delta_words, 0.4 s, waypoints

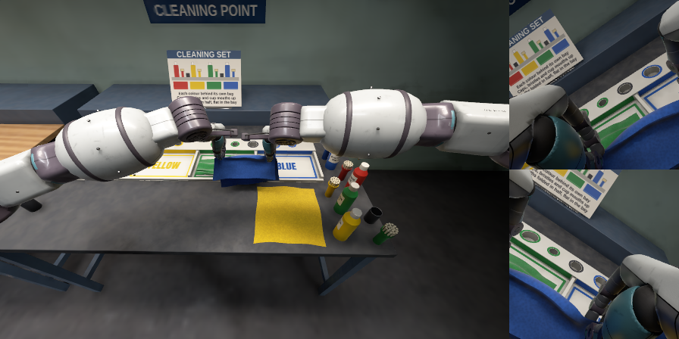R 54 450 505, 0 100 6, 0 -6 100, 0, tips 22 52 151, 29 72 155, 6 69 154. L -128 442 505, 0 100 4, 0 4 -100, 0, tips 22 -55 151, 30 -67 154, 6 -66 154. Base. Head 0 46. Camera 633, 0 72 70, 100 0 0

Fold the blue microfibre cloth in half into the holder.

R right 33 up 5 away 35 tipaway 1t502515495i500486495m500494497 L right 34 up 4 away 35 tipaway 1t502486495i500512495m500505497 B500500500 E500500
